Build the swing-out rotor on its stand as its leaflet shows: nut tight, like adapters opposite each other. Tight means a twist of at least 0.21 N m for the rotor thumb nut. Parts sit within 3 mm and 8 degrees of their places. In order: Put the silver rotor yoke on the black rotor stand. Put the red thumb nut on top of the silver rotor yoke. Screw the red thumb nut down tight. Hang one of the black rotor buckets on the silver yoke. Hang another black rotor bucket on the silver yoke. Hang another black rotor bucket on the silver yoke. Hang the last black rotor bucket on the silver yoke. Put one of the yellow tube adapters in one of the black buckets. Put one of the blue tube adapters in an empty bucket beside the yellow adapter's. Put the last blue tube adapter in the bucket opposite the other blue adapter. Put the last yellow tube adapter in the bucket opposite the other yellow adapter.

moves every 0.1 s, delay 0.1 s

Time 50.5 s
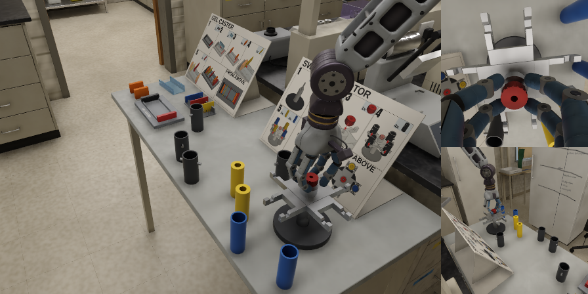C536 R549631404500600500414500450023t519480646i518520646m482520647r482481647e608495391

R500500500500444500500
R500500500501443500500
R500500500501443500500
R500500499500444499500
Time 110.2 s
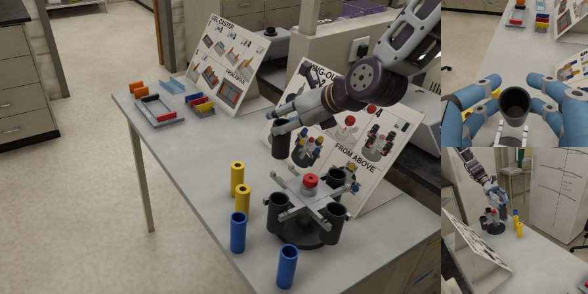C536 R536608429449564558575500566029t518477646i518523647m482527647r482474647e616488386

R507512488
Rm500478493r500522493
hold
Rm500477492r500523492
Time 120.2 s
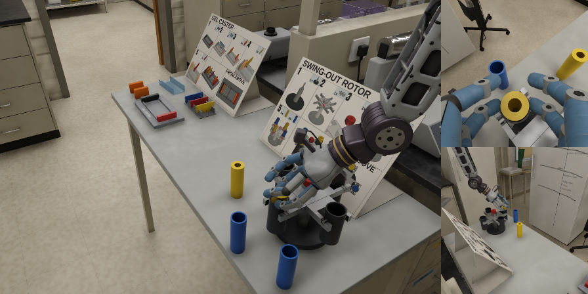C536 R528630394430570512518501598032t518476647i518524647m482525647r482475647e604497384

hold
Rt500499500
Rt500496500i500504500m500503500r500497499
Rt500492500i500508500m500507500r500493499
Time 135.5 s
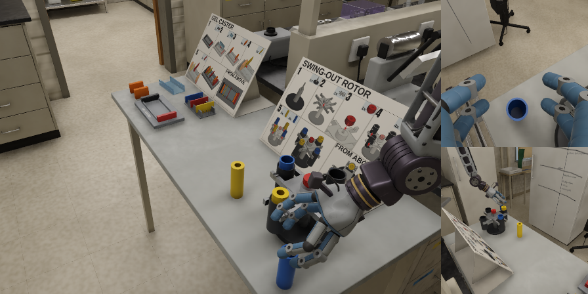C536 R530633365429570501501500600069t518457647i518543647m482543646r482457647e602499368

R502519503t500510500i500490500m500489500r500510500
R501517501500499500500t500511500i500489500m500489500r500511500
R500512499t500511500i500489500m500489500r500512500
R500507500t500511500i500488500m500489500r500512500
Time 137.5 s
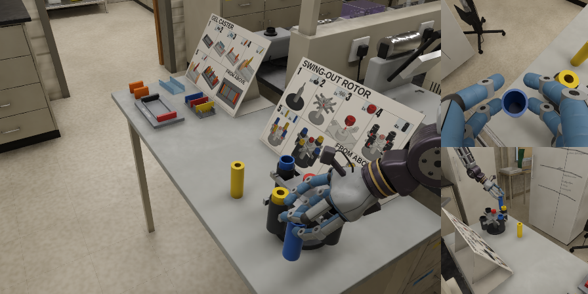C536 R534619368433570523533500595022t518480647i518519647m482523648r482476648e615490362

R509480508500515500500m500488496r500512496
R511480509500516500500r500513496
R514481511501517500500m500487496
R518482514501518500500m500487495r500514495
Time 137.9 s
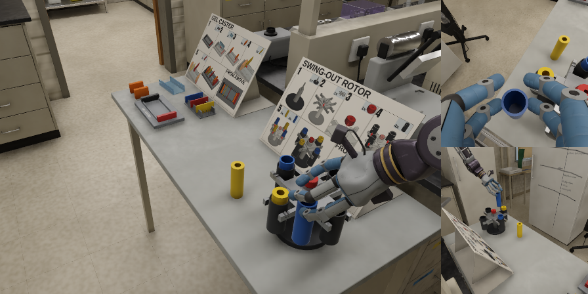C536 R538610371439570537552500585022t518480647i518519647m482523648r482477648e622485362

R521485516500519500500m500486495
R523489519500519499500m500485495r500515495
R526494521500519499500r500515495
R527498522501518500500m500484494r500516494
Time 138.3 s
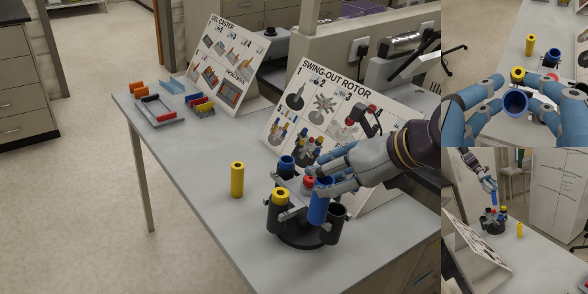C536 R547604378451570552572500569022t518480647i518519647m482523647r482477647e628482362

R525501521501515500500m500483494
R520504517500511500500r500517494
R512503510500506500500m500482494
R504501503r500518494
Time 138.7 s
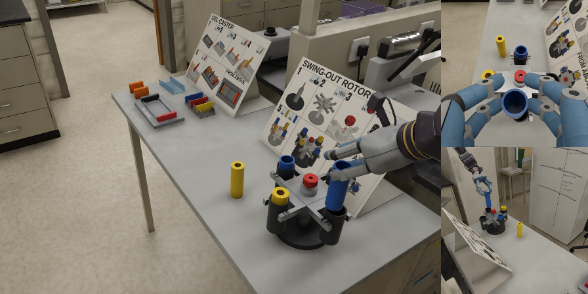C536 R558604387463570561586500552022t518480647i518519647m482523647r482477647e630481363

Rm500481494r500519493
R500500500
Rt500498500i500502500m500482494r500518493
R501502499500501500500t500495500i500505500m500485494r500514494
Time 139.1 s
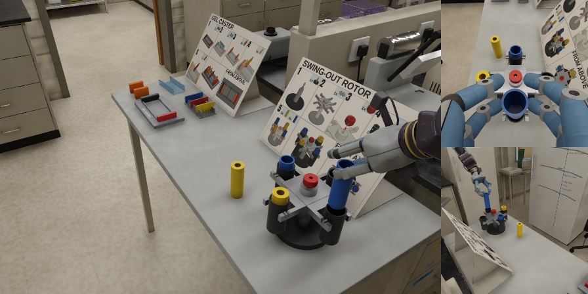C536 R559604388464570562586500550022t518480647i518519647m482523647r482478647e630481363

R501504497i500505500
R501507497
R500509499m500486495r500514495
R500512501r500513495
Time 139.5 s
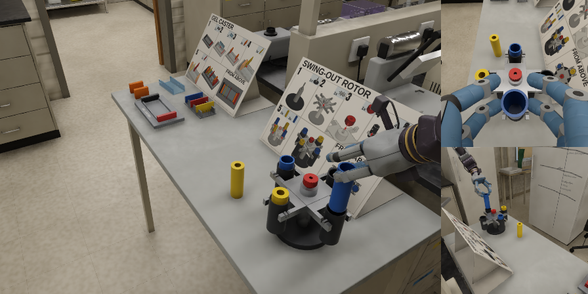C536 R559606387465570562587500549032t518476647i518524647m482523646r482477646e629482363

R500515501m500487495
R500521500
R500527500m500488495
R500530500m500488496
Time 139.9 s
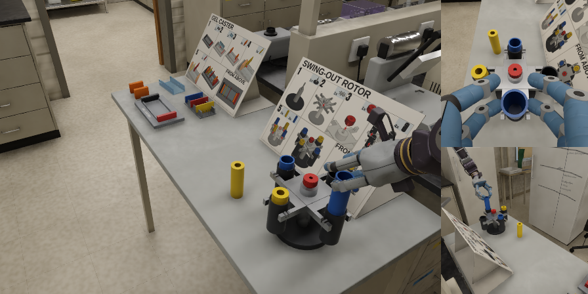C536 R559613387465570562587500549033t518475647i518524647m482523646r482477646e623485361

R501530500r500512496
R501526500r500512497
R500520500m500489497
R500514500r500511497
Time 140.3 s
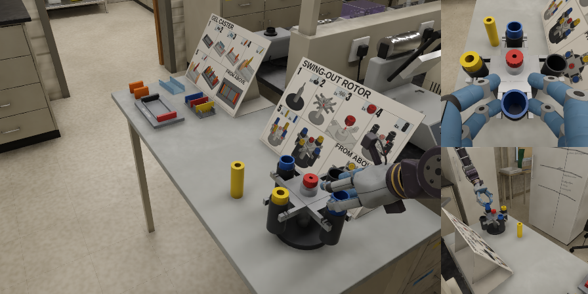C536 R559625387465570562587500549033t518475647i518524647m482523646r482477646e612492358

R500509500
R500504500r500511497
Rm500490498
Rr500511498
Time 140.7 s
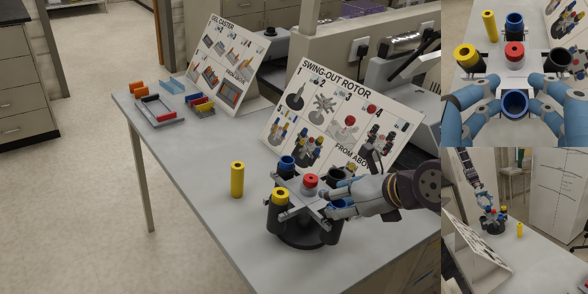C536 R559629387465570562587500549033t518475647i518524647m482523646r482477646e608495356

Rr500510498
Rt500499500i500501500m500491498r500508498
Rt500495500i500505500m500496498r500504498
R500500500500500501500t500492500i500508500m500501499r500499499
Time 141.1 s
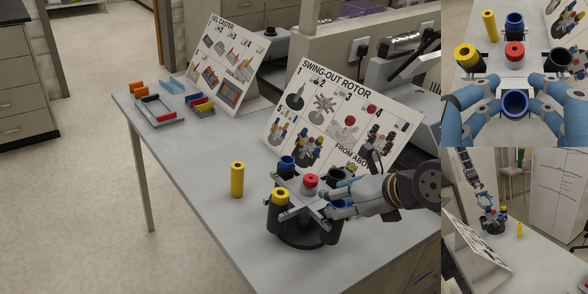C536 R559629387465570562587500549033t518475647i518525647m482523646r482477646e608495356

Rt500493500i500508500m500503499r500497499
R500500500500500500500m500504499r500495499
Rm500506500r500494500
Rm500507501r500493501
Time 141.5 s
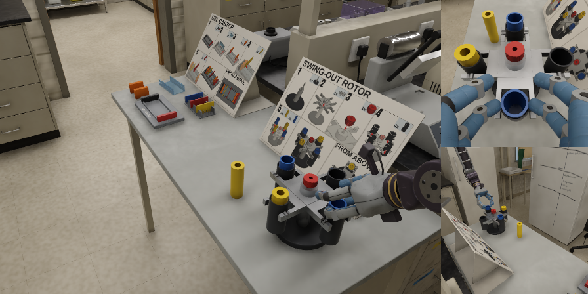C536 R559629387464570562587500549049t518467647i518533647m482526645r482474645e608495356

hold
hold
hold
hold
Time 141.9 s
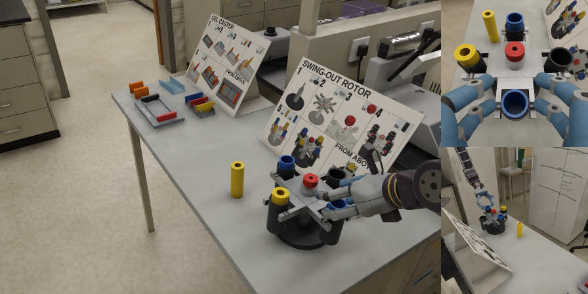C536 R559629387464570562587500549050t518467647i518534647m482533646r482467646e608495356

R499486502t500499500i500501500m500502500r500498500
R496472505t500495500i500504500m500505500r500495500
R485467515t500492500i500508500m500508500r500492500
R472473525t500492500i500508500m500508500r500491500
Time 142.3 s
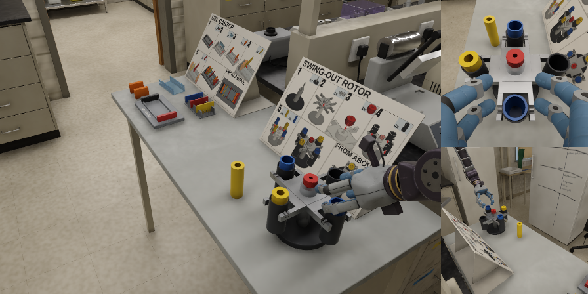C536 R558623388464570562587500549053t518465647i518535647m482535646r482465646e613491359

R464482534i500506500m500506500r500494500
R462491537
R460498539500500500500t500499500
R460503538
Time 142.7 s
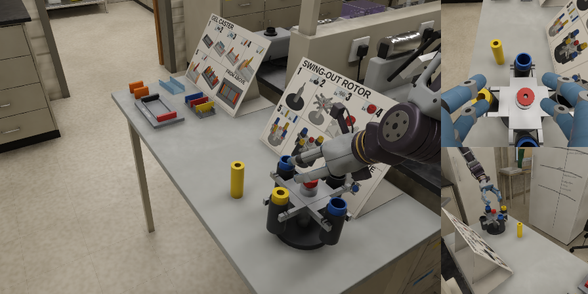C536 R545615401465570562587500549069t518458647i518542647m482542646r482457646e614490368

R460507538500500500500
R461510538
R461513537
R462517536500499500500
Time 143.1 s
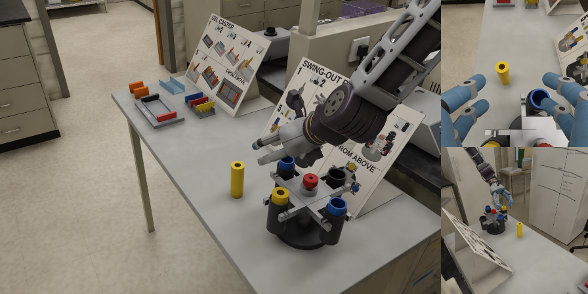C536 R528618418465570562587500549069t518457647i518543647m482543646r482457646e604496377

R464522534
R467525531
R476527523
R485525514
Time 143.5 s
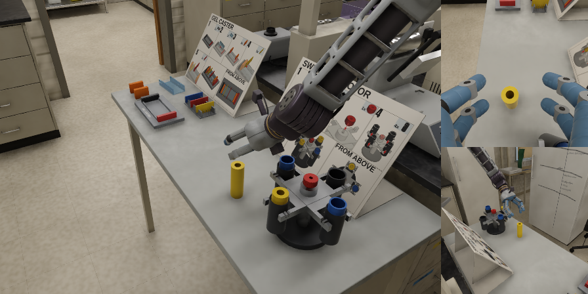C536 R513626432466571562587499549069t518457647i518543647m482543646r482457646e593508386

R494516505
R498506501
hold
hold
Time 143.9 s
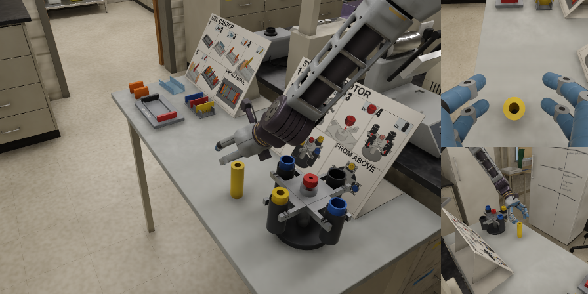C536 R509633436465571562587500550069t518457647i518543647m482543646r482457646e588514389

R500509499t500501500i500499500m500499500r500501500
R500518498499500500500t500505500i500496500m500495500r500505500
R499521498t500508500i500492500m500492500r500508500
R500517499t500510500i500490500m500490500r500510500
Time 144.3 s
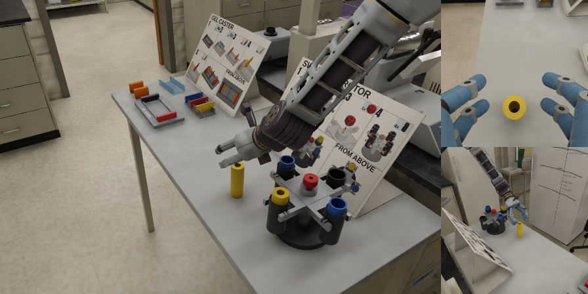C536 R509637436465571561587500550067t518459647i518542647m482542646r482458646e586516389

R500513500t500510500i500489500m500489500r500511500
R500508500t500511500i500489500m500488500r500512500
Rt500511500i500488500m500488500r500512500
R500501500t500503499i500495499m500496499r500504499
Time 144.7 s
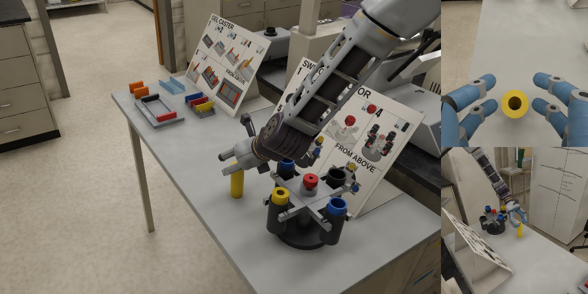C536 R509642436465571561587500550041t518472647i518529647m482529646r482471646e584520389

Rt500511497i500484495m500485496r500515496
Rt500518493i500474489m500474489r500526489
Rt500522490i500469485m500466484r500534484
Rt500513494i500482491m500468486r500532486
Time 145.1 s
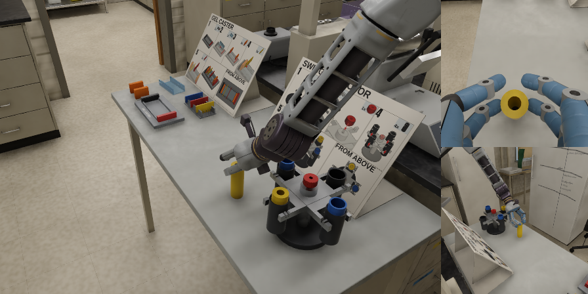C536 R509643436465571561587500550008t518487643i518511642m482523646r482477646e584520389

Rt500503499i500496499m500474490r500526489
Rt500500501i500500501m500479492r500522492
Rt500498501i500503502m500483494r500518494
Rt500489505i500516507m500497501r500504501
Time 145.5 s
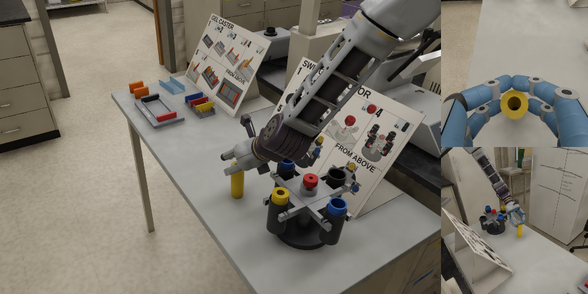C536 R509643436465571561587500550000t518491642i518504639m482522645r482477646e584520389

hold
R500498500t500493503m500495501r500506500
R500486500
R500471500m500492499r500508499
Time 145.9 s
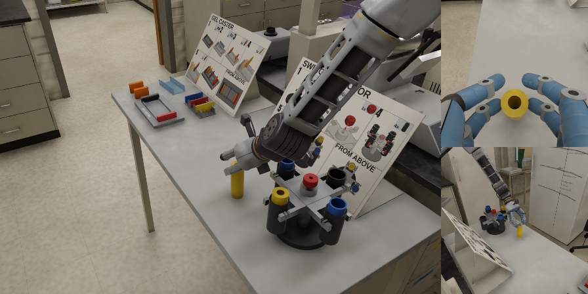C536 R509642436465571561587500550021t518481646i518518646m482524647r482476648e584520389

R501456500500501500500
R503450499m500491498r500509498
R508446497500502500500m500490498r500510497
R514447495501503500500m500490497
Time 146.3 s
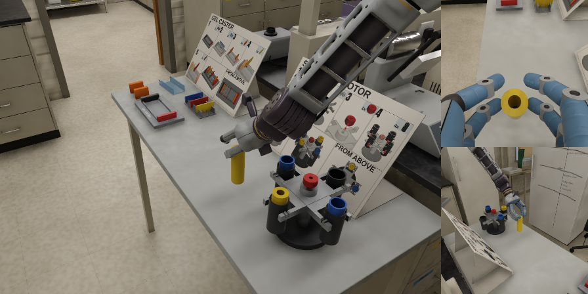C536 R510626435465571561587500549023t518481647i518519646m482524648r482476648e592510388

R523451493501504500500m500489497r500511497
R531457490500504499500m500488496r500512496
R539465488500504499500
R544473486500504500500m500487496r500513496
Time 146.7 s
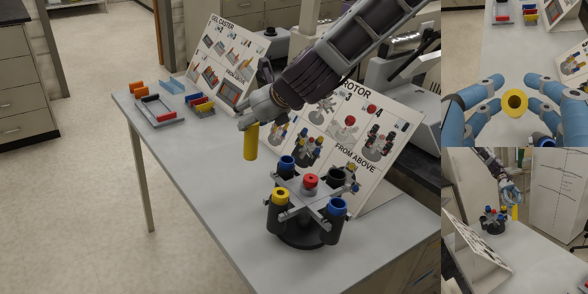C536 R519605432468571563589500545023t518481647i518519646m482523648r482477648e606495384

R549483484500504500500r500514495
R551490484500504500500m500486495
R552497484500504499500m500485495r500515495
R552503483500504499500r500515495
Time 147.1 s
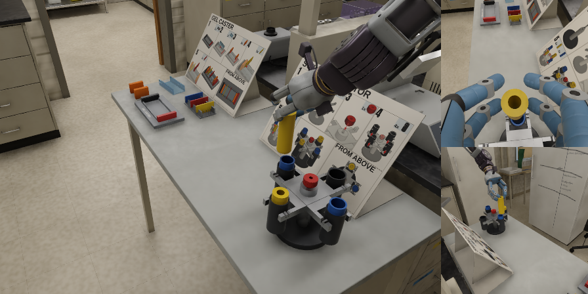C536 R539597426471570565592500540023t518481647i518519646m482523648r482477648e622485380

R551509484500504499500m500484494r500516494
R548513485500504500500
R538516488m500483494r500517494
R527517491500502499500r500518494
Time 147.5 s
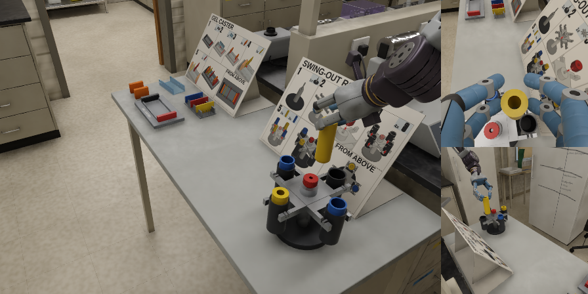C536 R560600419475570566594500535023t518481647i518519646m482523647r482477647e632480376

R514511496m500482494
R505504498r500519493
Rm500481493r500520493
hold
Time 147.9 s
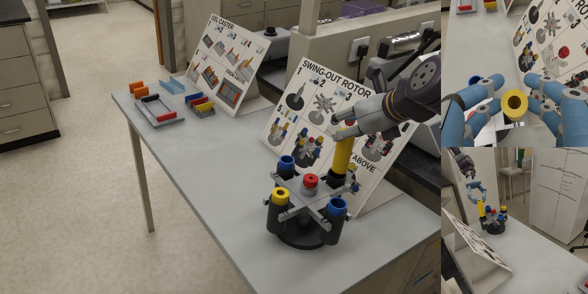C536 R568604416476570567594500534023t518481647i518519646m482523647r482477647e632480375

Rt500498500i500502500m500482493r500519493
R499502500t500495500i500505500m500485494r500516493
R499506499500500501500m500486494
R499509499r500515494
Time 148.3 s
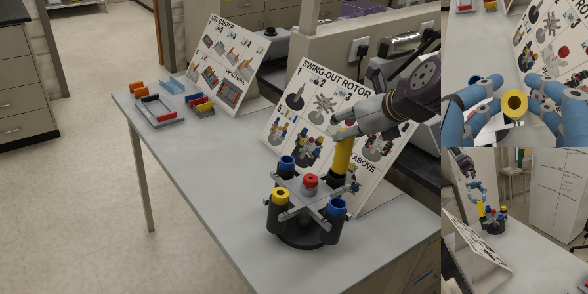C536 R568605416476570567594500534027t518478647i518521646m482523647r482477647e631480375

R500510500
R500512500m500486495r500514495
R500514500
R500520500r500513495
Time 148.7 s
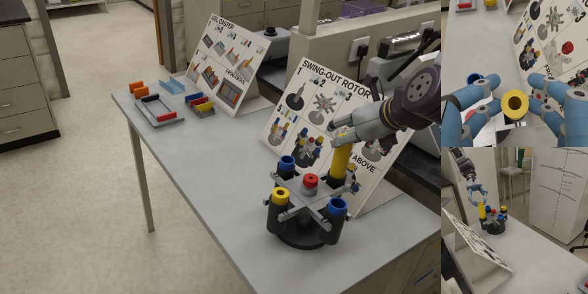C536 R567609416476570567594500534032t518476647i518524646m482523646r482477646e627482375

R500526500m500487496
R500530500
R500530500r500513496
R500526500m500488496r500512496
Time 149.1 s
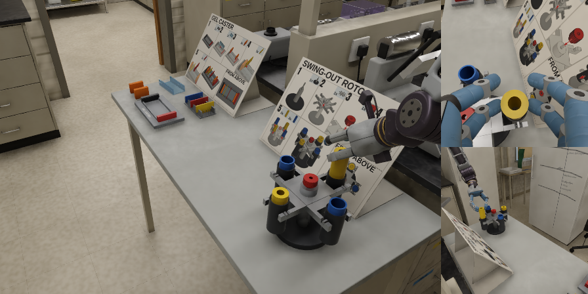C536 R567619416476570567594500534032t518476647i518524646m482523646r482477646e617487375

R500521500
R500514500m500488497r500512497
R500510501r500511497
Rm500489497
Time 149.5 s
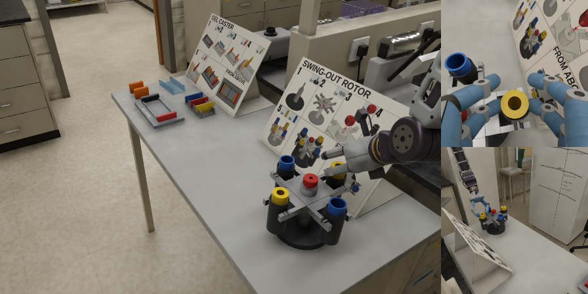C536 R567629416476570567594500534032t518476647i518524646m482523646r482477646e608494375

R500502500r500511497
hold
hold
R500500500t500499500i500501500m500490498r500510498
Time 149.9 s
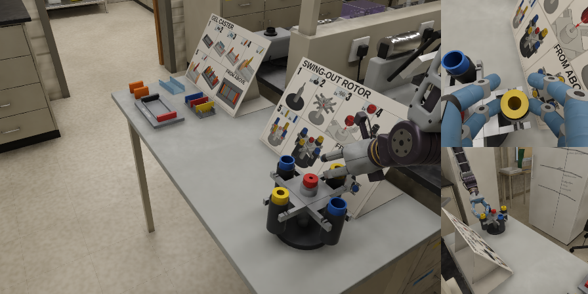C536 R567630417476570567594500534032t518476647i518524646m482523646r482477646e606495375

Rt500496500i500504500m500495498r500505498
Rt500492500i500508500m500500499r500501499
Rt500492500i500508500m500503499r500498499
Rm500504500r500496500
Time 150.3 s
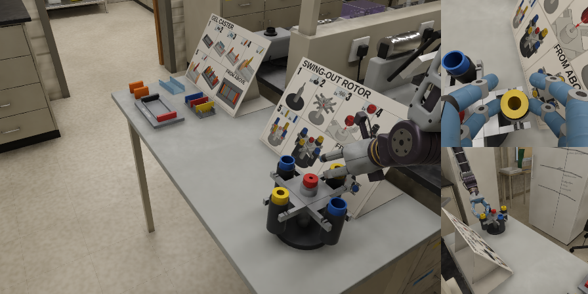C536 R567630416476570567594500534040t518471647i518528647m482524646r482476646e606494375

Rm500505500r500495500
Rm500506501r500493501
Rm500506501r500494501
hold
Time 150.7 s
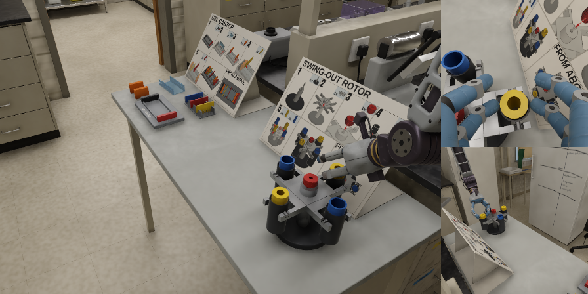C536 R567630417476570567594500534051t518466647i518533646m482529646r482471646e606495375

hold
Rr500499500
hold
hold
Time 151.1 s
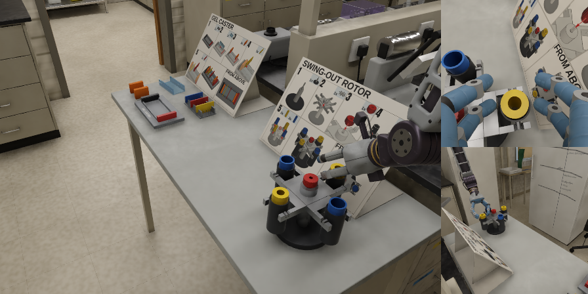C536 R567630417476570567594500534051t518466647i518533646m482533646r482467646e606495375

hold
R500489500
R501477498
R503466493
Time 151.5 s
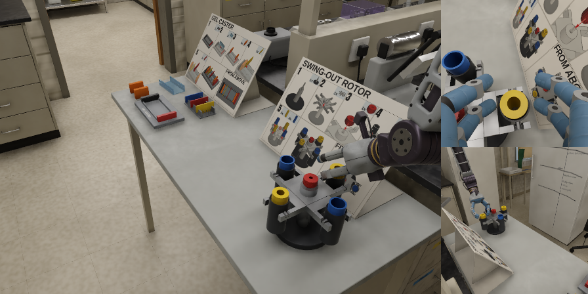C536 R567628417476570567594500534051t518466647i518533646m482533646r482467646e608493375

R504462488
R507462482
R508467478
R507474479
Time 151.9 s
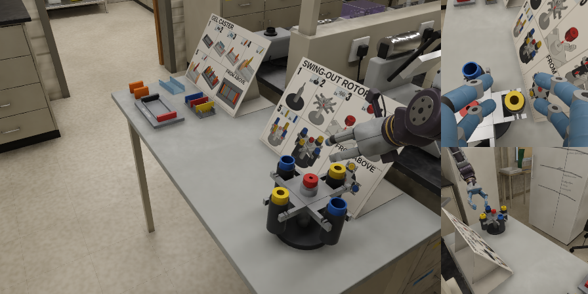C536 R569613412476570567594501534051t518466647i518533646m482533646r482467646e624484372

R506481484
R503490491
hold
hold
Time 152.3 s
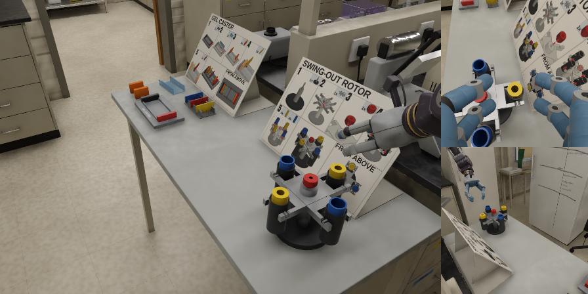C536 R572605405476570567594500534051t518466647i518533646m482533646r482467646e634479370

R500500501
hold
hold
hold
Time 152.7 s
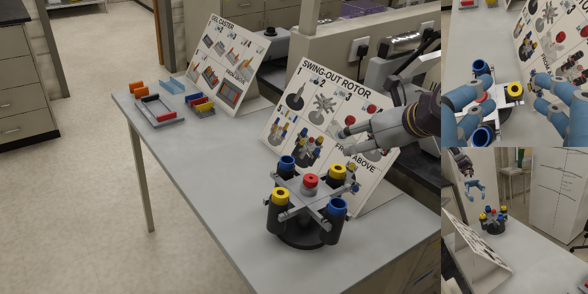C536 R572605405476570567594500534051t518466647i518533646m482533646r482467646e634479370

hold
hold
hold
hold
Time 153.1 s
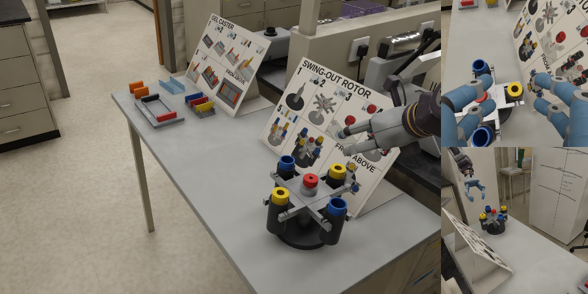C536 R572605405476570567594500534051t518466647i518533646m482533646r482467646e634479370

done
